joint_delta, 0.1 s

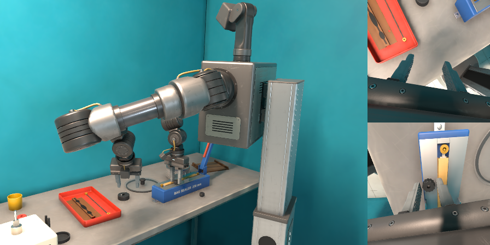R joints 82 14 -126 115 -58 -22 -75, 368 -138 88, 0 0 -100, 99 -15 0, 32. L joints 67 48 -93 127 -54 -27 -88, 414 178 169, 20 -39 -90, -89 -46 1, 59. Torso joints 838. Base. Camera -288 1141 656, 43 -88 -20, -89 -45 4

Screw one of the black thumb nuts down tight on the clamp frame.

R509493486503513502190500 B500500500
